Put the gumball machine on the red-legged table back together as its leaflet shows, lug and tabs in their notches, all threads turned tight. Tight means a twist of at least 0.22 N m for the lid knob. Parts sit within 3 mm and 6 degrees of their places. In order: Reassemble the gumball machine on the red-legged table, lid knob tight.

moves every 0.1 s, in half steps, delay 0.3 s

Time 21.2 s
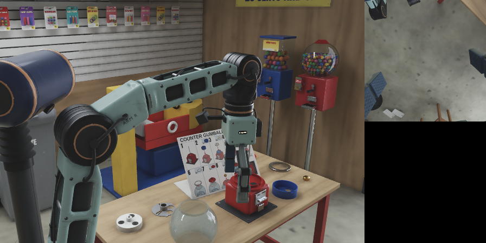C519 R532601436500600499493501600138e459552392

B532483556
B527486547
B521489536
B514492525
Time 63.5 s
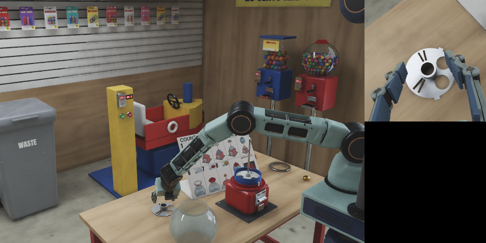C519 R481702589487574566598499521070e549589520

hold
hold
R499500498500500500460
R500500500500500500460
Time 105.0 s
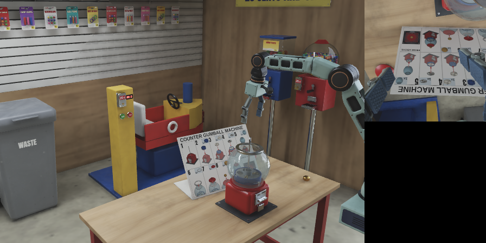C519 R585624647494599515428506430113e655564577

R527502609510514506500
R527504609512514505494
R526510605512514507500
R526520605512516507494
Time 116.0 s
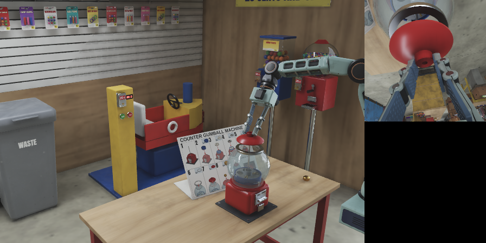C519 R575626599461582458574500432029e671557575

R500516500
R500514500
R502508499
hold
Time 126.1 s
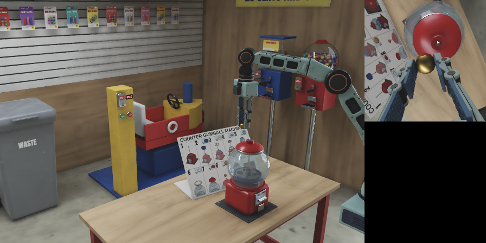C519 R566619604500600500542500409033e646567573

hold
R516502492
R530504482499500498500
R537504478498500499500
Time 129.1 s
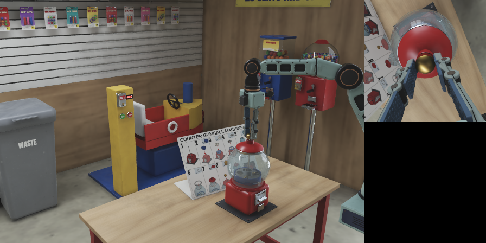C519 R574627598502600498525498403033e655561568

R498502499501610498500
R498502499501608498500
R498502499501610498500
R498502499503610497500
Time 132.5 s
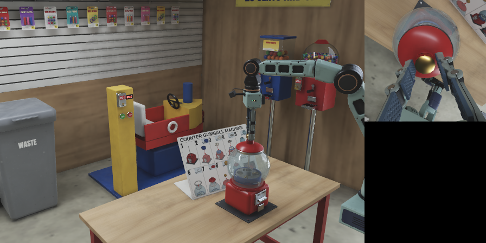C519 R574627598502600498503502600043e651562559

R496502499499424502500
R498502499499398502500
R500500500499390502500
R500498500499392502500
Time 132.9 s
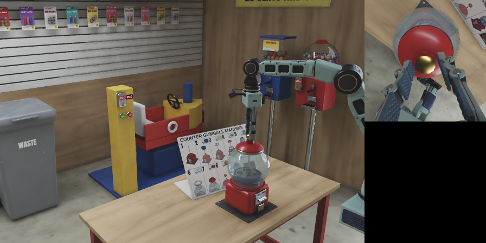C519 R574627598502600498477502597044e651562560

R500500500499390502500
R500500500499390502500
R500500500498390501500
R501500502498390501500
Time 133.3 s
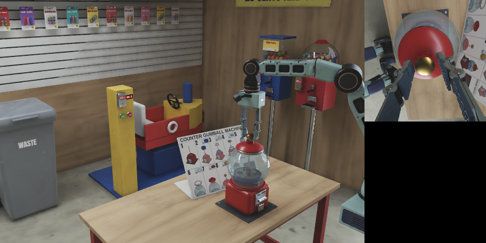C519 R574627598502600498413502549044e652561562

R500500500499390502500
R502500499499392502500
R502500499499392502500
R500500500499390502500
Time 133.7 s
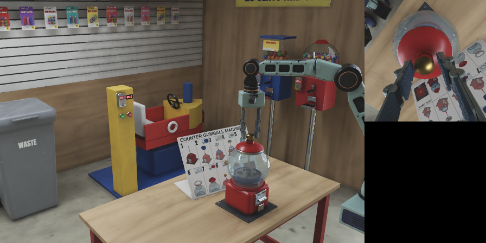C519 R574628598502600498405501470044e653561565

R500500500499390502500
R500500500498390501500
R501500502498390501500
R500500500499392502500
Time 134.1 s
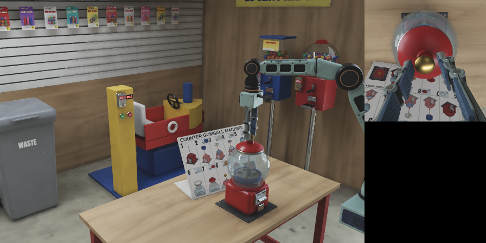C519 R574627598501600498457499410044e655561567

R500500500499390502500
R500500500499392502500
R500500500499390502500
R502498499499390502500
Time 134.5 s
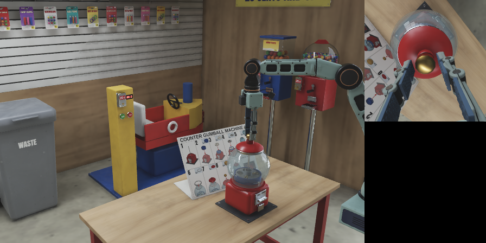C519 R574627598502600498536498407044e655561570

R502500499499390502500
R500500500499390502500
R500500500499392502500
R500500500499390502500
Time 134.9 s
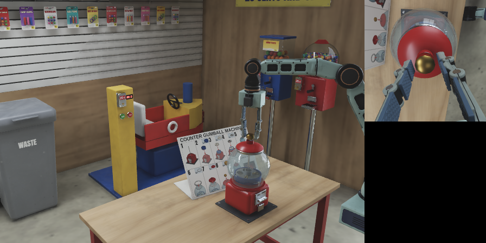C519 R574627598502600498593498464044e657561573

R500500500499392502500
R500500500499390502500
R500500500499390502500
R500500500501418502500
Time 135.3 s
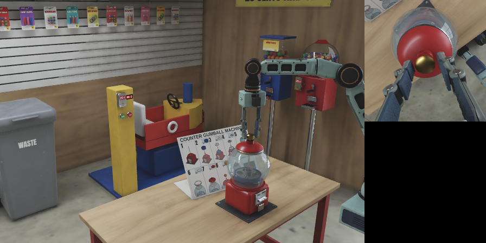C519 R574627598502600498594499534044e657562575

R500500500500462500500
hold
R500500500500500500480
R500500500
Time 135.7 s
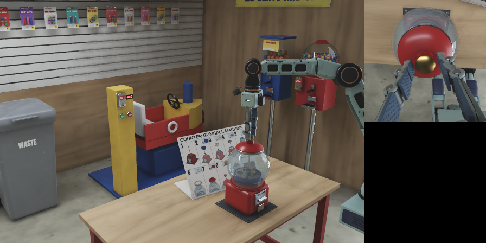C519 R574627598502600499552500585044e658562578

hold
hold
hold
R500500500500530500500
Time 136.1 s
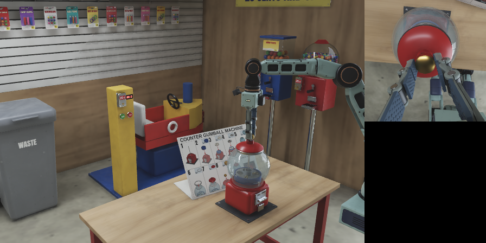C519 R574627598502600498551500586033e658563578

R500500500500574500500
R500500500501600498500
R500502500501606498500
R500502500501610498500
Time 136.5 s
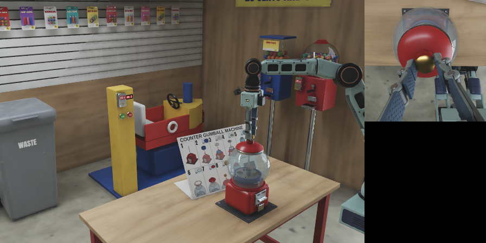C519 R574627598502600498565500576033e658562578

R500502500501608496500
R500502500501608496500
R500502500501612496500
R500502500501610496500
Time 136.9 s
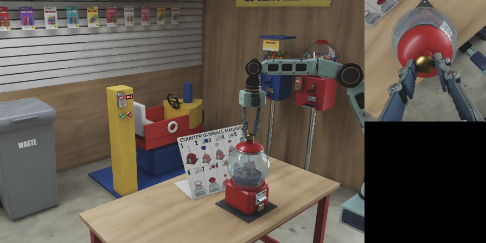C519 R574627598501600498600499497033e657561574

R500502500500610494500
R500502500500608494500
R502502499501610496500
R502502499499590496500
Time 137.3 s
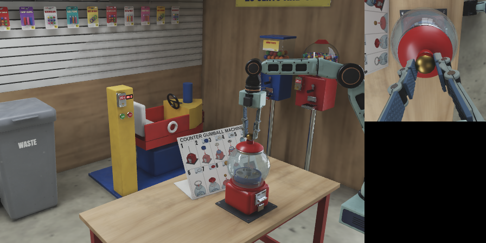C519 R574627598501600498565498424033e657561571

R502500499499562498500
R502500499499544498500
R502500499499536498500
R502500499499536498500
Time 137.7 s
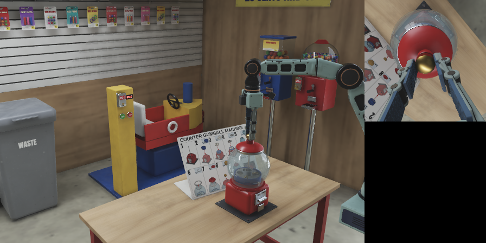C519 R574627598501600499505499400033e656561569

R502502499499536498500
R502502499499556498500
R502502499501584496500
R502502499501604496500
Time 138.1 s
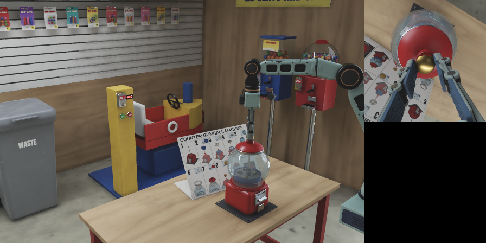C519 R574627598501600498477499403033e655561568

R501502498501610498500
R501502498501612498500
R501502498501608496500
R501502498501610496500
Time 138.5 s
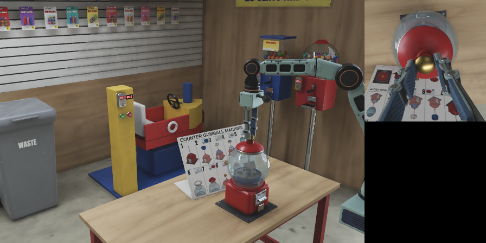C519 R574627599501600498419500441033e654561566

R501502498501608496500
R499502498501610496500
R499502498501612496500
R499502498501610496500
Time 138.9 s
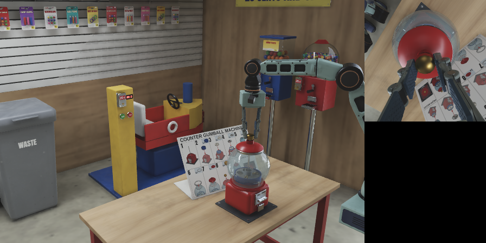C519 R574628599501600498402501518033e654561564

R499502498501610496500
R499502498501610496500e483506484
R499502498499610496500
R499502498499580496500
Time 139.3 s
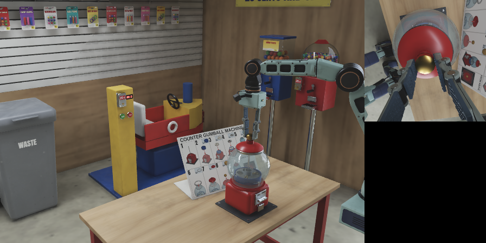C519 R574628599501600499447502585033e653561561

R499502498499536498500
hold
hold
R500502500500500500511
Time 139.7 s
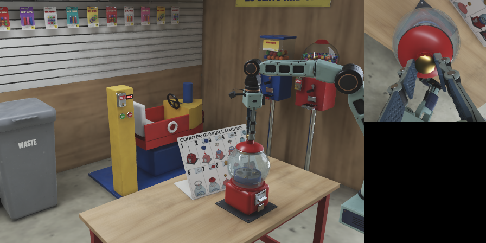C519 R574628598502600499502501600033e651561559

hold
hold
R500498500
R498498501500488500500
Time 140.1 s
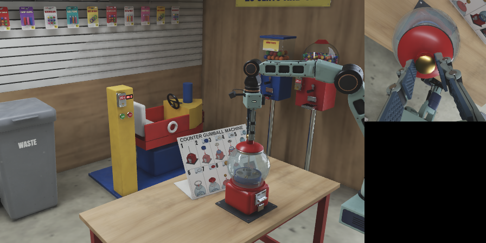C519 R574628598502600499502501600044e651561559

R498500501498450501500
R500500500498410501500
R502500501499392502500
R500500500499390502500
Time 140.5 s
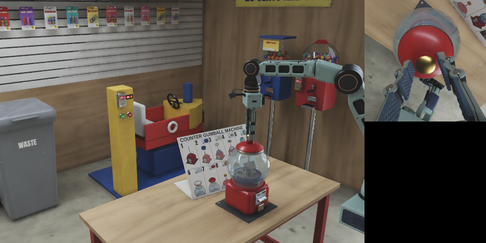C519 R574628598502600498486502599044e651562559

R500500500499390502500
R500500500499392502500
R500500500499388502500
R500500500499392502500
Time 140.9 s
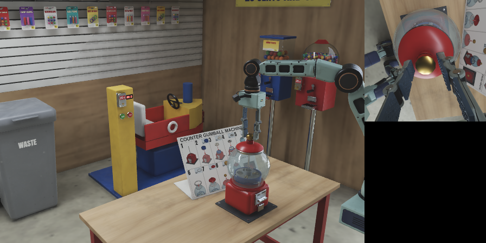C519 R574628598502600499425502566044e652561561

R500500500498390501500
R501500502498390501500
R500500500499388502500
R500500500499392502500
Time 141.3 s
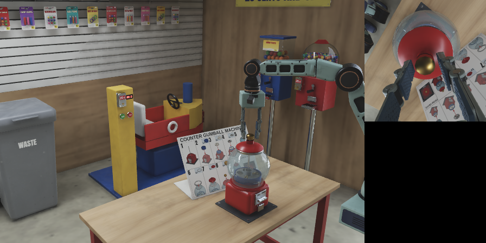C519 R574628598502600499402502481044e653561564

R500500500499392502500
R500500500498390501500
R500500500498390501500
R500500500499392502500
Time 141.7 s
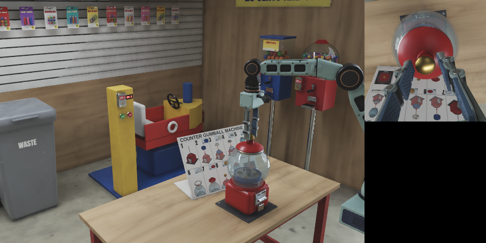C519 R574628598502600499439500421044e654561566

R500500500499390502500
R502500499499392502500
R500500500499392502500
R500500500499390502500
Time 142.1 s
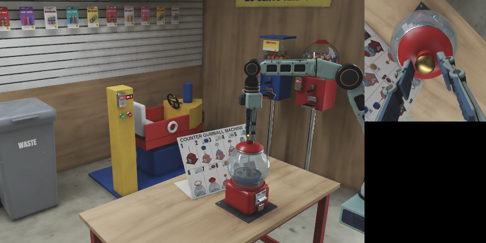C519 R574628598502600499518498402044e655561569

R500500500499390502500
R500500500499388502500
R500500500499392502500
R500500500499390502500
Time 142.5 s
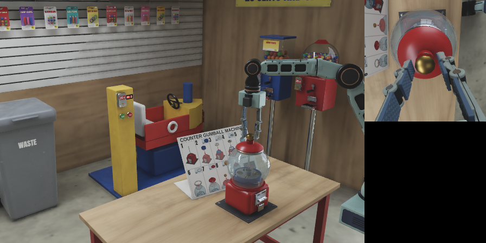C519 R574628598502600498589498455044e657561572

R500500500499392502500
R500500500499390502500
R500500500499390502500
R500500500499402502500
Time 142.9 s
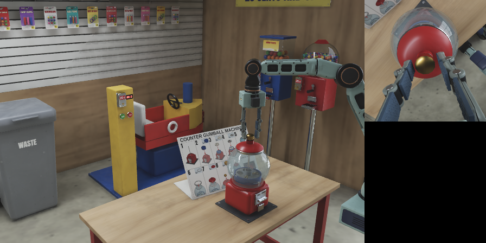C519 R574628598502600498594499534044e657562575

R501500502501440502500
R500500500
R499498498500498500500
R500498500500500500480
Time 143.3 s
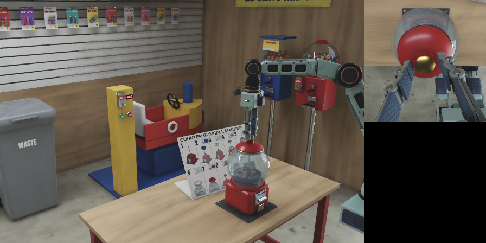C519 R574628599502600498552501585044e658563578

R500500500
hold
hold
R500500500500512500500
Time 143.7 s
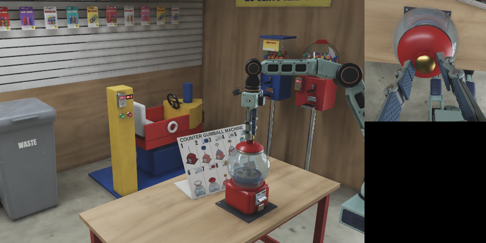C519 R574628598502600498551501586038e658563578

R500500500499552498500
R500502500501590498500
R500502500501604498500
R500502500501610498500
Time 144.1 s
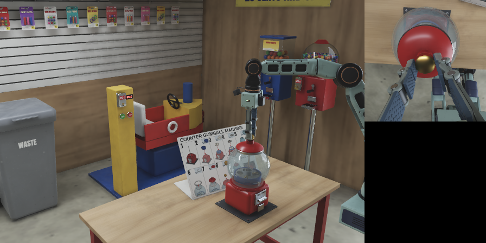C519 R574628598501600498558501581033e658562578

R500502500501610496500
R500502500501610496500
R500502500503608495500
R500502500502610493500
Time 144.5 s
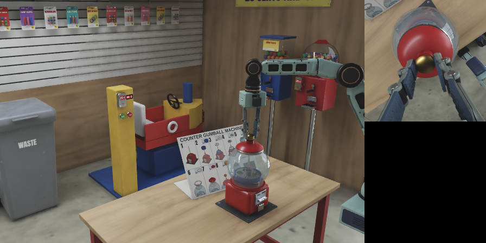C519 R574628598500600498600500505033e658561574

R500502500500608494500
R500502500499608496500
R502502499501610496500
R502502499501610496500
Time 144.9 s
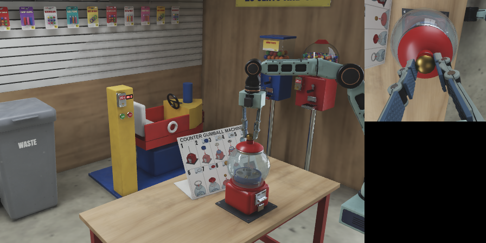C519 R574628598501600499573498431033e656561571

R502502499499612496500
R502502499499610498500
R502502499501608496500
R502502499501610496500
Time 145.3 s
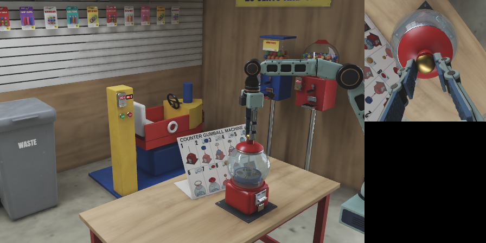C519 R574628598501600499498499400033e655561569

R502502499501612496500
R501502498501612498500
R501502498501610498500
R501502498501608496500
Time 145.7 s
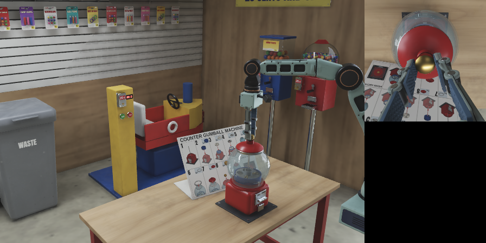C519 R574628599501600498433500425033e654561567

R501502498501610496500
R499502498501612496500
R499502498501612496500
R499502498501610496500
